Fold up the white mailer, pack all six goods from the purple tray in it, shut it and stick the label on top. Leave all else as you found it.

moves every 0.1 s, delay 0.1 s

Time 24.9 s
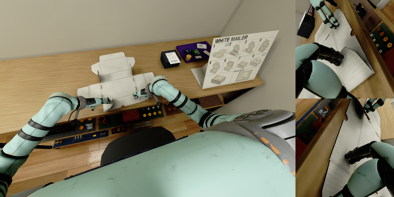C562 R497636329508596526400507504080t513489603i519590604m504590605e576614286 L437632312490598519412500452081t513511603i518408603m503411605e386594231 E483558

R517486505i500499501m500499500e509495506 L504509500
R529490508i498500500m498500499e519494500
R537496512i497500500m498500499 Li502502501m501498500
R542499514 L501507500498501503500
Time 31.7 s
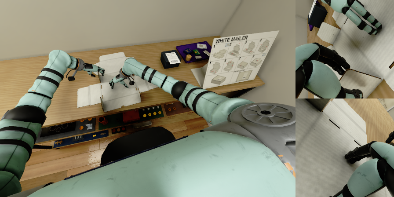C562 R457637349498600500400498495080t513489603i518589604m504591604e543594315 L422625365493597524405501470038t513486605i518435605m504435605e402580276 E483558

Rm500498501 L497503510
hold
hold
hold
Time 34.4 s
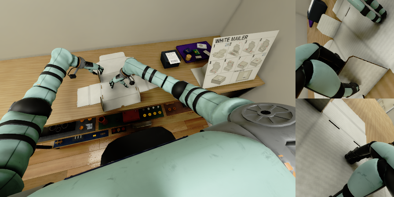C562 R457636349497600500400497495080t513489603i518589604m503590606e543594315 L421626369492597525405500469014t513474605i518449605m504448605e407577282 E483558

Lt499495500i500506500m500505500
Lt499495500i500506500m500505500
Lt500495500i500506500m500505500
L499498499t500495500m500505500
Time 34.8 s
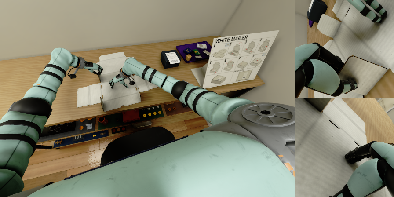C562 R457637349497600500400497495080t513489603i518589604m503590605e543594315 L421626369492597525405500469002t512469605i518455606m504454605e407577282 E483558

L498494494502500501500t500496498i500504498m500501499
L497491488505500502500t501489496i499507497m500502498
L500490485506500502500t502483493i499509496m500503498
L504491483506500501500t503481492i499509496m500503498
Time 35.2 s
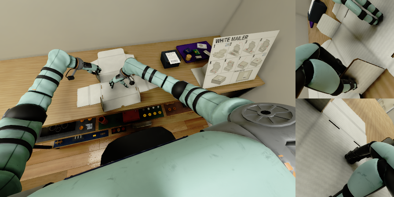C562 R457636349497600500400497495080t513489603i518589604m504590605e543594315 L420624366490595529405499469000t512469605i518458605m504456604e403580277 E483558

Rt499504501 L506492482506501501500t503480493i499510496m500504499
L507494481506501502500
L507496481506500502500t503481493
L506498481506500502500
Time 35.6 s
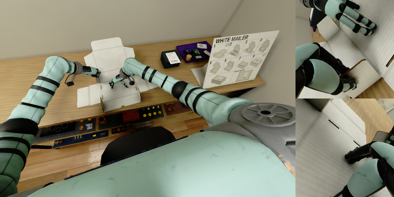C562 R457637349497600500400497495080t513489603i518589604m504590605e544594315 L422622359487591539405499469000t512468605i518458605m503457604e396585267 E483558

L507501481506501501500
L507503482506501501500
L507505482506500502500
L506508483506500502500
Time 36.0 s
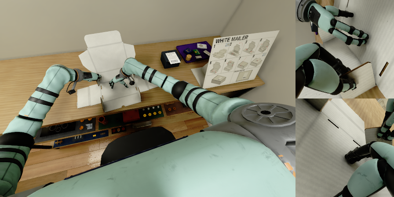C562 R457637349497600500400497495080t513489603i518589604m504590605e544594315 L425623351484586548405500469000t511468605i518458605m503457604e393590257 E483558

L506510485505501501500
L505511488504501501500t506481492
Rt500504501m497495502 L503511493502500501500
R502504500 L502510497
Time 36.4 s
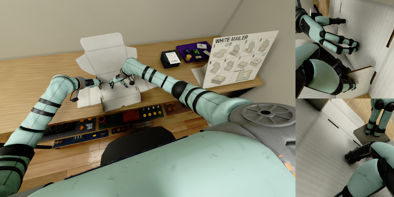C562 R457637349497600500400497495080t513490603i518589604m504590605e543594316 L426627346482582555405500469000t510468605i518458605m503457604e392595249 E483558

R502494500t500504501 L501508499
R501486501
R500487500t500499500m501499500
Rt500497499m502503499
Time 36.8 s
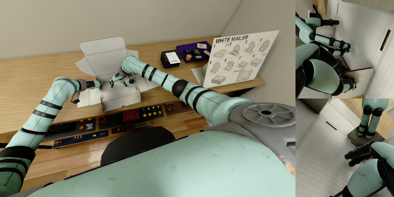C562 R457633349499600500400499495080t513493604i518589604m501586607e544593316 L427628345482582555405500469000t511468605i518458605m503457605e393596247 E483558

L500502501500500500500
hold
Rt500499500m501501499
Rt500499500 Lt506481493m500503498
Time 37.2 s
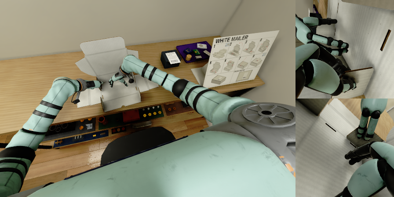C562 R457633349499600500400499495080t513490603i518589604m503589606e544592317 L427628345482581555405500469000t511468605i518458605m503457605e393596247 E483558

hold
hold
R510481497507497502500t500501500i500496501m500499500
R520463493515495504500t500506501i500490501m500493500
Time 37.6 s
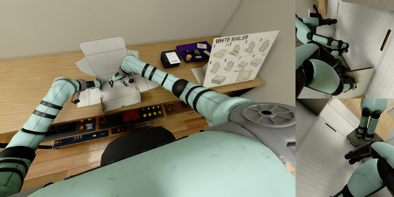C562 R458631349499600501400499495080t512489603i518589604m504589605e544592317 L427628345482581555405500469000t512468605i518458605m503457604e393596247 E483558

R525462490518494504500t500512501i500486501m500488500 L501502500
R528468488519493504500t500515501i500488500m500488500
R530476485522493504500t500513500i500489500m500488500
R533484482524493504500t500512500i500488500m500488500e541514482
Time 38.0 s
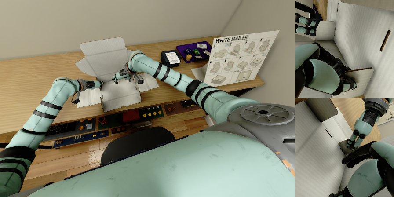C562 R469616345491595530401496484060t513503605i518574605m504577605e559594317 L427629345482581555405500469000t512468605i518458605m503457604e393596246 E483558

R536492479525493504500t500513500i500488500m500488500
R537498478526493504500t500507500i500495500m500489500
R533503480525494504500i500496500m500495500 Lt507480492
R527507484523495504500t500503500m500496500
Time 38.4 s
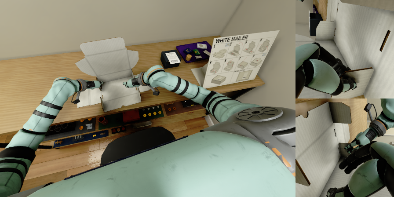C562 R484613337481576562404498473035t513515605i518563605m504563605e579600306 L427629345482581555405500469000t512468605i518458605m503457604e393596246 E483558

R517513489519497504500t500503500
R509519494514499503500t500504500i500497500
R504521497511500503500t500501500i500499500
R501521498510500503500t500501500
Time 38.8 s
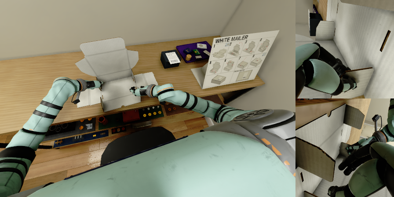C562 R490620334474557578405500469030t513518605i518560605m504561605e591606291 L427629345482581555405500469000t512468605i518458605m503457604e393596247 E483558

R500513498506500502500i500501500
hold
hold
hold
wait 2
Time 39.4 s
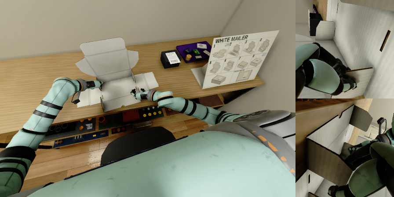C562 R490624334473550582405500469030t513518605i518560605m504560605e592608284 L427629345482581555405500469000t512468605i518458605m503457604e393596247 E483558

R500498499
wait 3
Rt500505500i500494500m500495500 Lt508471486i498517492m501507497
Lt509462476i497524486m501510494
Rt500505500i500494500m500495500 Lt509462475
Rt500505500i500494500m500495500
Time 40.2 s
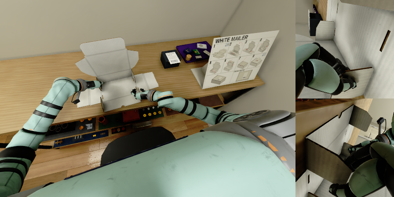C562 R490624334473550582405500469021t513522605i518555606m504556605e592608284 L427629345482581555405500469000t512467604i517458605m504457604e393596247 E483558

Rt500504500i500494500m500495500 Lt509463476
Rt500504500i500494500m500495500
Rt500505500i500494500m500495500 Lt509464477i498526485m500512494
Rt500505500i500494500m500495500
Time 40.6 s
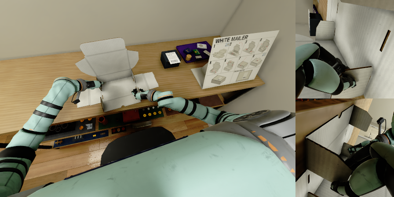C562 R490624334473550582405500469010t513527605i518549606m504551605e592608284 L427629345482581555405500469000t513466604i517457606m505457604e393596247 E483558

Rt500505500i500494500m500495500
Rt500505500i500495499m500495500
Rt500505500m500495500
Rt501508497i499493497m500498498
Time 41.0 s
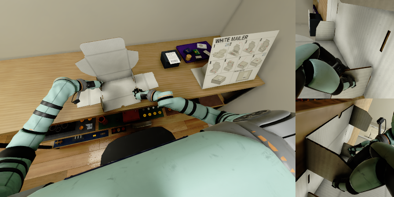C562 R490624334473550582405500469001t513531605i518543606m504545606e592608284 L427629345483582555405500469000t512466604i517457606m502457604e393596247 E483558

Rt502523489i498486493m500495496
Rt505534480i498478488m500492494
R500500499t505536478i497476486m500491495
R500501499i496475485m501490495
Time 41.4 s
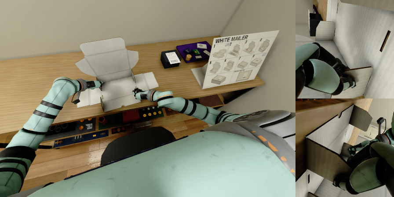C562 R490624334473550582405500469000t513533604i518542606m503543604e592608284 L427629345483582555405500470000t512466604i517457606m502457604e393596247 E483558

R500502501499500499500i497474485
R500502503496500498500 Lt508464477i498526485m503512492
R499502505491500497500
R498502509486500495500
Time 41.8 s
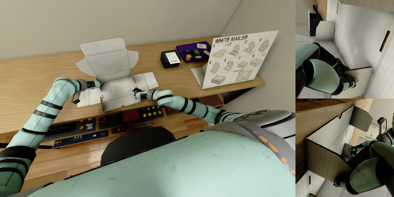C562 R489624335474554580405500469000t512533604i518542605m502543604e591608286 L427629346482581555405500469000t512466604i517457606m502457604e393597247 E483558

R497501511482500493500
R497502512481500493500
R498503513481500493500e490483530
R498504513481500493500
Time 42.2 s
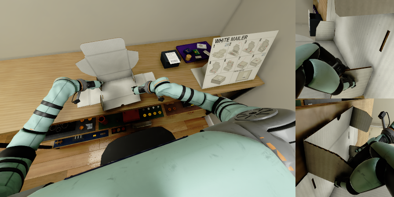C562 R488624338479574564405500469000t511533604i517542605m502543604e589602300 L427629346482581555405500469000t512466604i517457606m503457604e393597247 E483558

R498505513481500493500
R498506512480500493500
R498506512480500493500
R498507512480500493500
